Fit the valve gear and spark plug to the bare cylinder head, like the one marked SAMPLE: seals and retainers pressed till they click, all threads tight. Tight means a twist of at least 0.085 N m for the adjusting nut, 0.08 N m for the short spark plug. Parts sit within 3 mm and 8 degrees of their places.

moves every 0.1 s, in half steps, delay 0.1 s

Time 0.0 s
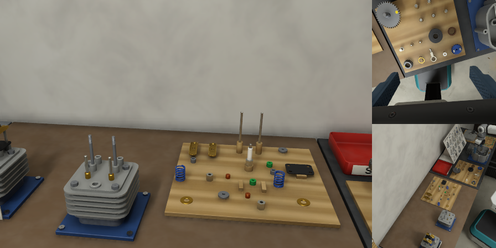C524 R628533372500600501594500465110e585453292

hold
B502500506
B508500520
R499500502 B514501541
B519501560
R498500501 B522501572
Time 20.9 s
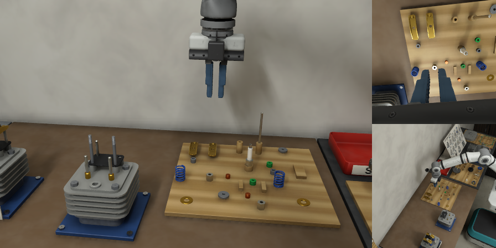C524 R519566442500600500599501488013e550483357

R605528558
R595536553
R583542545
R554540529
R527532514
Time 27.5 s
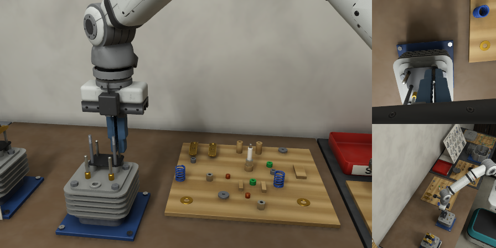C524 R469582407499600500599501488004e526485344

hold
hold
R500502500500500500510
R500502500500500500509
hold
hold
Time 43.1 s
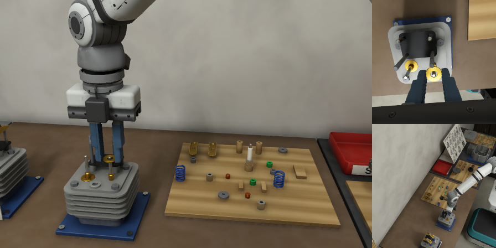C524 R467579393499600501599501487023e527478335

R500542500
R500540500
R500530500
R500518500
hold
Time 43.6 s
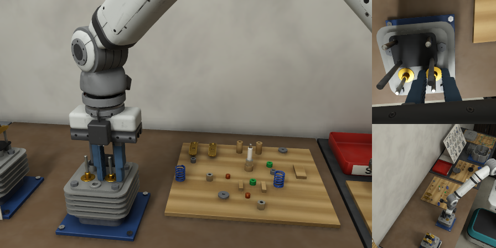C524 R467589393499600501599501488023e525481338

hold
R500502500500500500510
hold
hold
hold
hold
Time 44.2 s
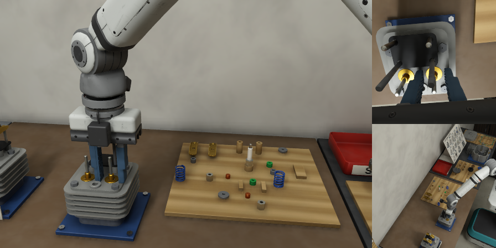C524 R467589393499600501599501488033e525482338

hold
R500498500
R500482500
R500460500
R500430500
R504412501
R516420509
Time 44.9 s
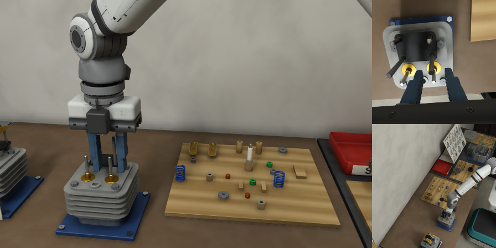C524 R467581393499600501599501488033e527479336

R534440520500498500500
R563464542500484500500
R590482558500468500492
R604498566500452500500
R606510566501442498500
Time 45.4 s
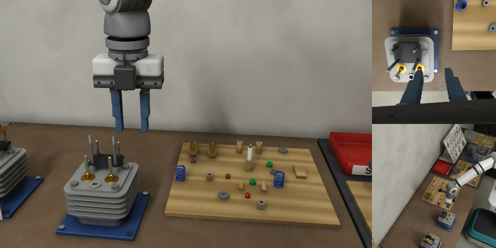C524 R480567401499600501600501499031e536473335

R606518566501436498500
R606524566501432498500
R606530566501432498500
R604534566501436498500
R602540565500444500500
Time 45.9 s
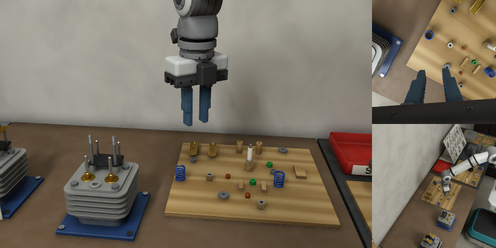C524 R508572418499600501584500555025e548473344

R599544562500452500500
R592552556501468498500
R580554549502486499500
R553548533502496501500
R526538518
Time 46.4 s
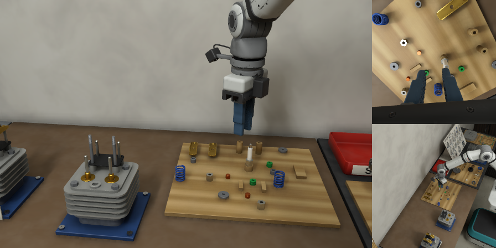C524 R533585434500600500559500581025e557481356

R509522505501500498500
hold
hold
hold
R500516500500496500500
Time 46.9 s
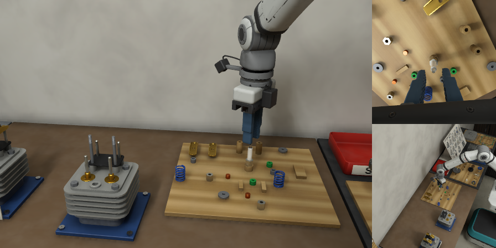C524 R537590436500600501559499581025e558483360

R500536500500494500500
R500550500
R500552500
R501546498
R500534500
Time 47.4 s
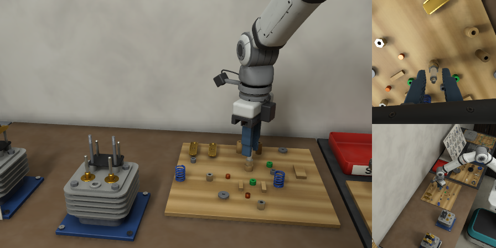C524 R537599437500600501557499582025e557487363

R500518500
R500506500
hold
R501498498500500500482
hold
hold
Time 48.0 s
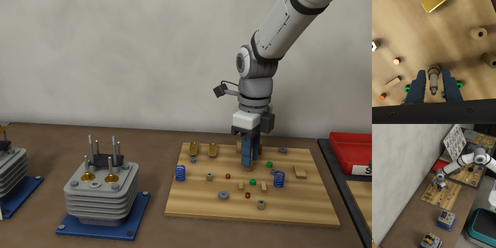C524 R537604437500600501557499582025e556490365

R500500500
hold
hold
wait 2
R500482500
R498464499
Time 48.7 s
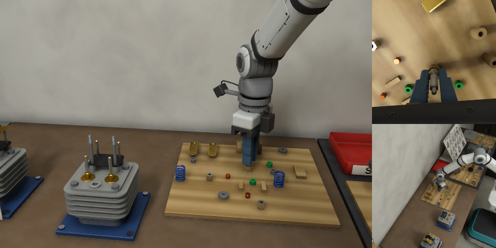C524 R537604436500600501557499582015e557490365

R496442499
R491430494500498500500
R470420481500494500500
R445418464500486500500
R424422450500468500500
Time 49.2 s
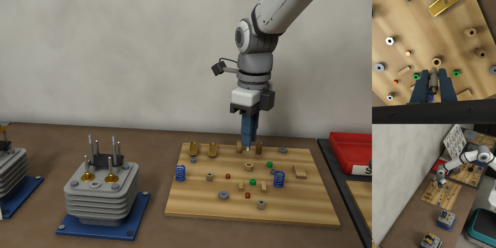C524 R534589435500600501555499583015e557482358

R412428443498450499500
R407434439498436499500
R403440438500428500500
R401446438499424502500
R398452435498420501500
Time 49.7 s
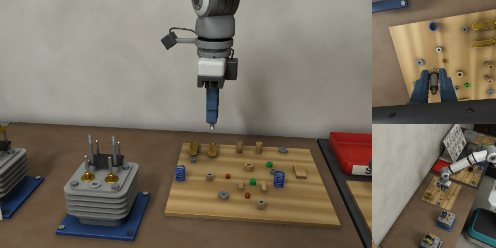C524 R511570420500600501511499599015e549473344

R396460434498420499500
R394468432500422500500
R394480432500426500500
R394496432499432502500
R398522435498442501500
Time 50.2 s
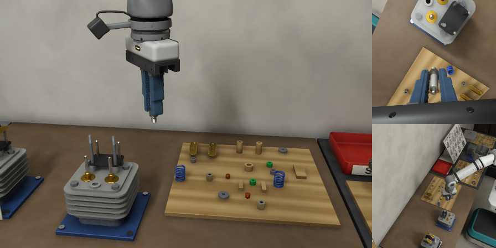C524 R483560402500600501442499582015e539471334

R406546441500454500500
R429574456500474500500
R454588471
R479576486
R493552496
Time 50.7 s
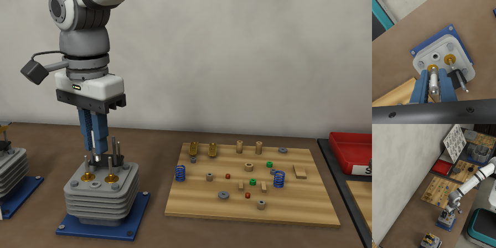C524 R462575389500600501418500557015e526478333

R500526500
hold
hold
hold
hold
R500504500
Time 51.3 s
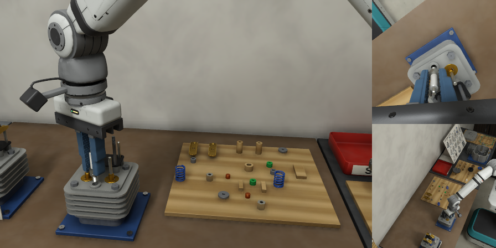C524 R461582388500600500418500558015e523480334

R499510498
R499512498
R500510500
R502510501
R500512500
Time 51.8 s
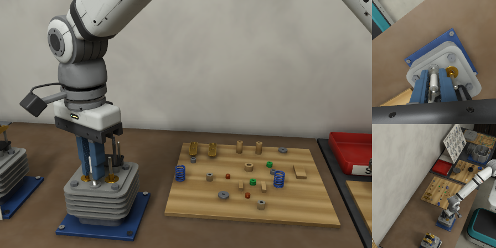C524 R461584388500600501418500558015e523481335

hold
hold
R500502500500546500500
R500500500500592500500
R500500500500612500500
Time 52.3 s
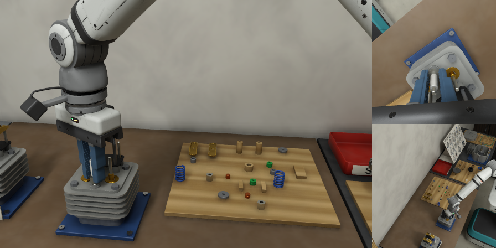C524 R461585388500600500426499567015e522482335

R500500500500614500500
R500500500500614500500
R500500500500614500500
R500500500500614500500
R500500500500614500500
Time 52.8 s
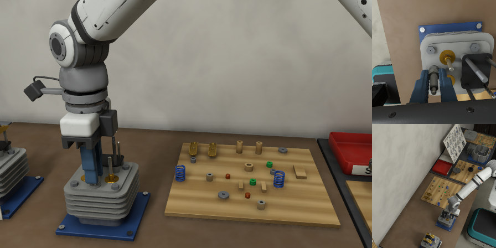C524 R461585388499600500521500598015e522481335

R500500500500612500500
R500500500500612500500
R500500500500614500500
R500500500500614500500
R500500500500614500500
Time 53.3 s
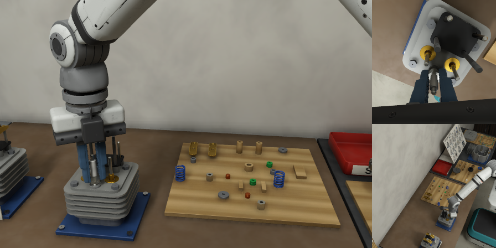C524 R461585388499600500595501531015e523481335

R500500500500614500500
R500500500500614500500
R500500500500614500500
R500500500500612500500
R500500500500612500500
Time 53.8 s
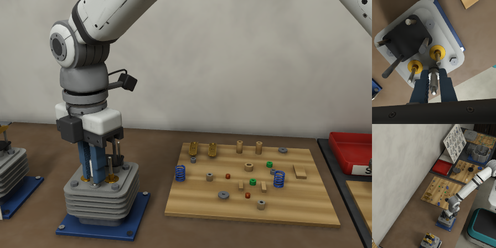C524 R461585388499600500574501433015e523481335

R500500500500614500500
R500500500500614500500
R500500500500614500500
R500500500500606500500
R500500500500568500500
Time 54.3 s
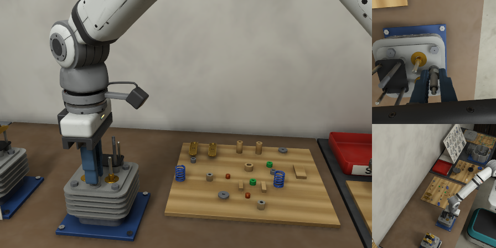C524 R461585388499600501479500402015e523481335

hold
R500500500500504500500
hold
R500500500500500500510
R500500500500500500507
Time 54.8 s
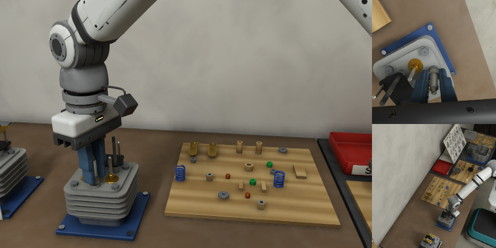C524 R461585388499600501451500413015e523481335

hold
hold
R500500500500492500500
R500500500500452500500
R500500500500408500500
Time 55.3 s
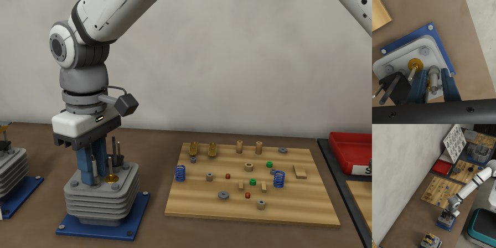C524 R461585388499600501457500410022e522481335

R500500500500386500500
R500500500500382500500
R500500500500382500500
R500500500500382500500
R500500500500382500500
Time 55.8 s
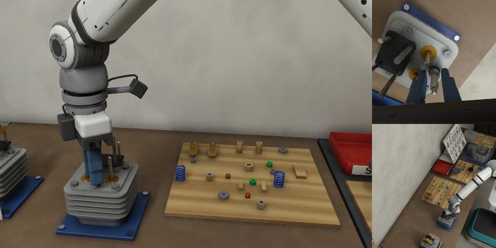C524 R461586388499600501556501417022e522481335

R500500500500382500500
R500498500500382500500
R502498499500382500500
R500500500501382498500
R500500500501382498500
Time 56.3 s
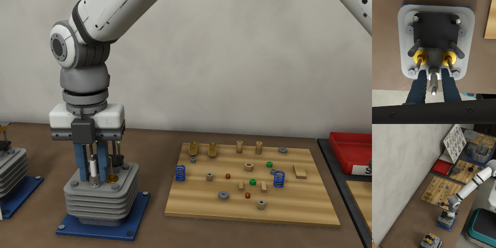C524 R461585388499600501599501511022e523481335

R500500500500380500500
R500498500500380500500
R500500500500382500500
R500500500500382500500
R500500500500382500500
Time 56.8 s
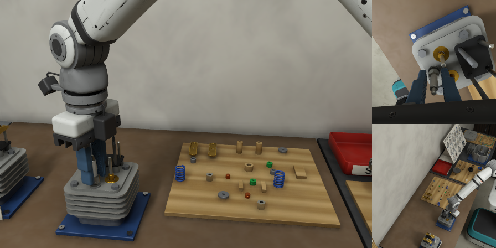C524 R461586388499600501536500593022e522481335

R500498500500382500500
R501500498500382500500
R500500500500382500500
R500500500500382500500
R500500500500382500500
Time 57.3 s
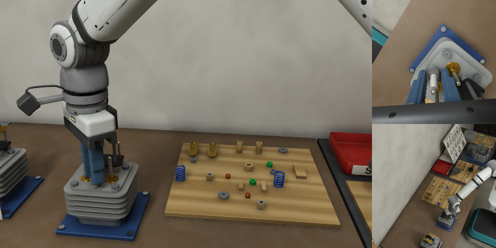C524 R461585388499600500434499575022e522481335

R500500500500382500500
R500498500502390501485
R500498500502430501500
R500500500500474500500
R500500500
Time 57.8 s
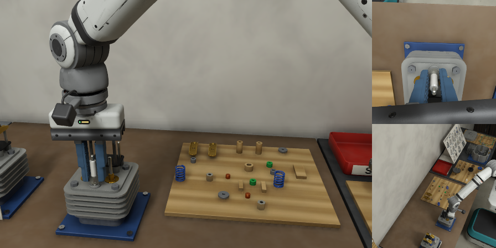C524 R461585388499600501400499499016e522481335

R500500500500508500500
R500500500500548500500
R500500500500592500500
R500500500500614500500
R500500500500618500500
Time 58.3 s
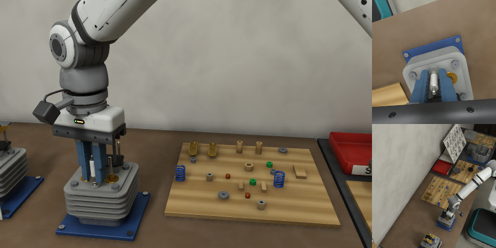C524 R461585388499600501409499543015e522482335

R500500500500618500500
R500500500500618500500
R500500500500620500500
R500500500500620500500
R500500500500618500500
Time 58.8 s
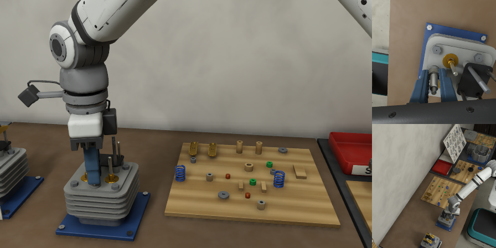C524 R461586388500600500496500600015e522482335

R500500500500618500500
R500500500500618500500
R500500500500618500500
R500500500500618500500
R500500500500620500500
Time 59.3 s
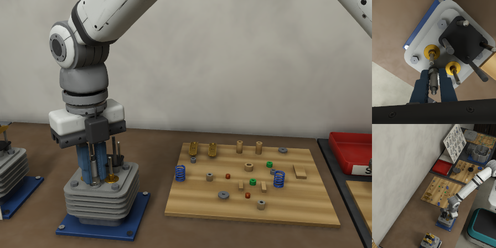C524 R461586388499600500587500550015e522482335

R500500500500620500500
R500500500500618500500
R500500500500618500500
R500500500500618500500
R500500500500618500500
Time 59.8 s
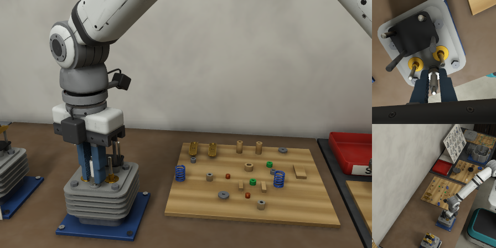C524 R461586388499600500584501446015e522482335

R500500500500618500500
R500500500500618500500
R500500500500620500500
R500500500500620500500
R500500500500610500500
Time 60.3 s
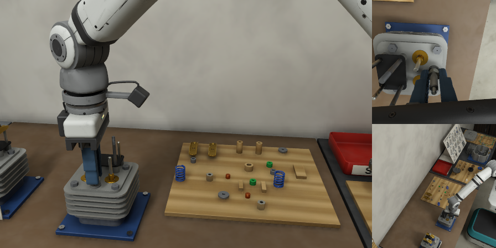C524 R461586388499600500490500401015e522482335

R500500500500570500500
hold
R500500500500504500500
hold
R500500500500500500510
R500500500500500500507
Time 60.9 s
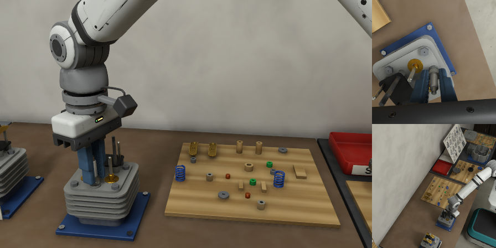C524 R461586388499600501450500413015e522482335

hold
hold
R502500501500492500500
R500500500500452500500
R500498500500408500500
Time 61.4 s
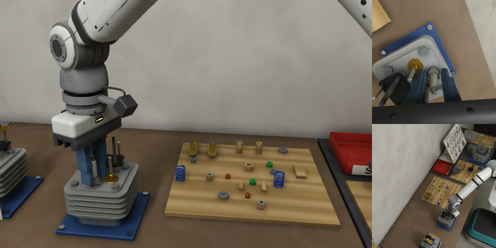C524 R461586388499600500452500412022e522482335

R500498500500386500500
R500500500500382500500
R500500500500382500500
R500500500500382500500
R501500498500382500500
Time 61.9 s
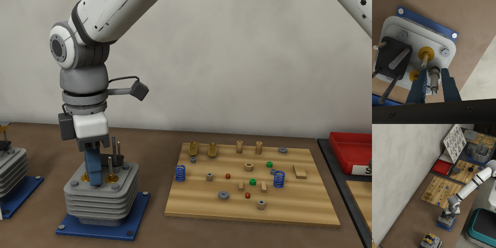C524 R461586388499600501546501411022e522482335

R501500498500380500500
R500500500500380500500
R500500500500382500500
R500500500500382500500
R500498500500382500500
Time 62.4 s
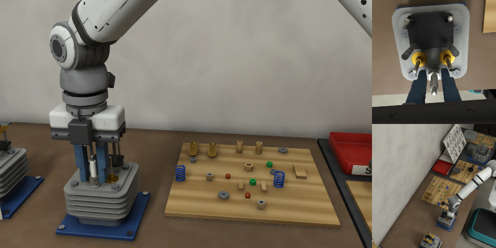C524 R461586388499600501600501500022e522482335

R500498500501382498500
R502500501501382498500
R500500500500382500500
R500500500500382500500
R500500500500382500500
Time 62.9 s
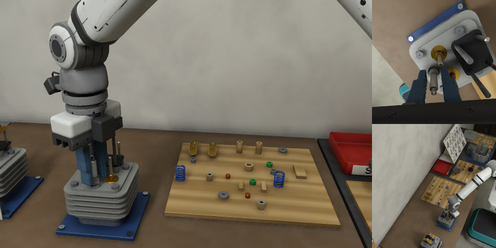C524 R461586388499600501546500589022e522482335

R500500500500382500500
R500500500500382500500
R500498500500382500500
R501498498500382500500
R500500500500382500500
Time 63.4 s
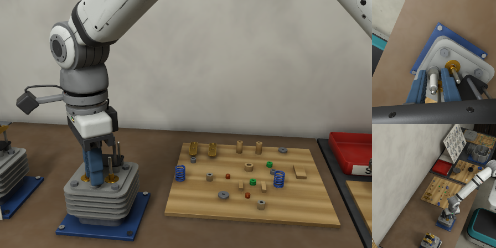C524 R461586388499600500443499582022e522482335

R500500500500382500500
R500500500500390500485
R500500500500430500500
R500500500500474500500
hold
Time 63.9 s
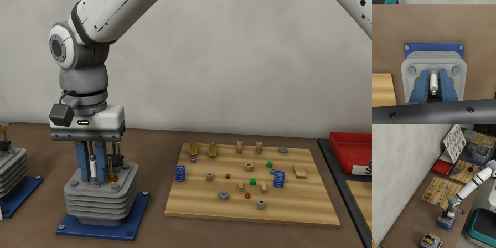C524 R461586388500600500400500502016e522482335

R500500500500508500500
R500500500500548500500
R500500500500592500500
R500500500500614500500
R500500500500618500500
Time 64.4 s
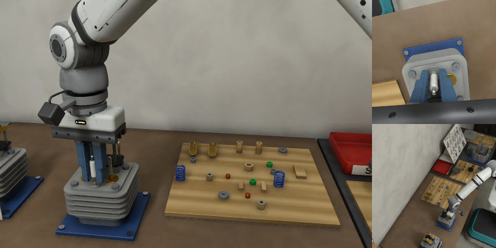C524 R461586388500600500406499533015e522482335

R500500500500618500500
R500500500500618500500
R500500500500618500500
R500500500500618500500
R500500500500618500500
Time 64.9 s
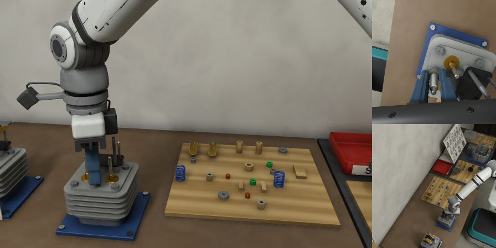C524 R461586388499600500486500599015e522482335

R500500500500618500500
R500500500500618500500
R500500500500618500500
R500500500500620500500
R500500500500620500500
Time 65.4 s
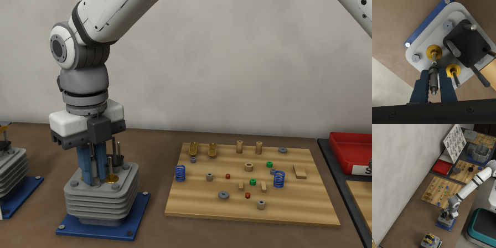C524 R461586388499600500581500559015e522482335

R500500500500618500500
R500500500500618500500
R500500500500618500500
R500500500500618500500
R500500500500618500500
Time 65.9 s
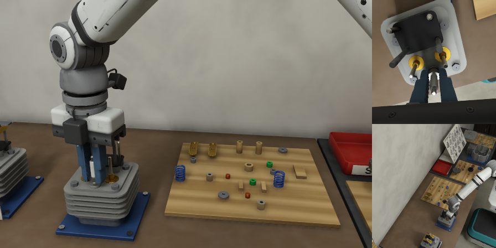C524 R461586388499600501589501455015e522482335

R500500500500618500500
R500500500500618500500
R500500500500618500500
R500500500500618500500
R500500500500610500500
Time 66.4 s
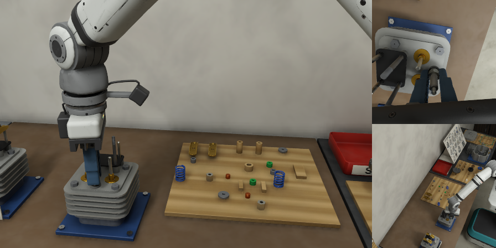C524 R461586388499600500501500400015e522482335

R500500500500570500500
R500500500500528500500
hold
hold
R500500500500498500510
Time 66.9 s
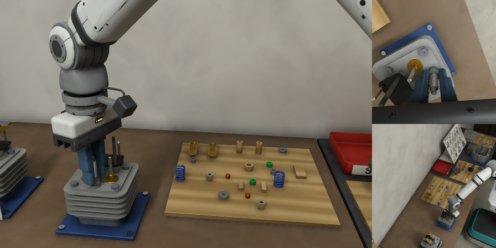C524 R461586388500600500450500413015e522482335

R500500500500498500507
R500500500500500500500
hold
R500498500500492500500
R500498500500452500500
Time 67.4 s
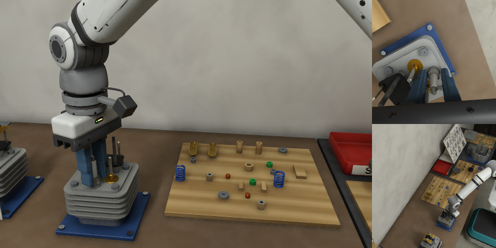C524 R461586388500600500451500413022e522482335

R500500500500408500500
R500500500500386500500
R500500500500382500500
R500500500500382500500
R500500500500382500500
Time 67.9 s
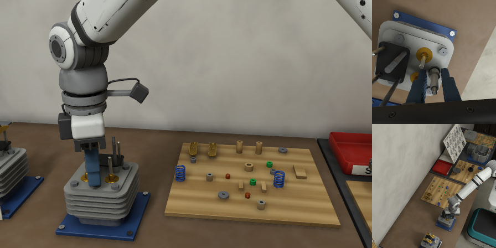C524 R461586388500600501536501407022e522482335

R501500498500382500500
R501498498500382500500
R500498500500382500500
R500500500498382499500
R502500501498382499500
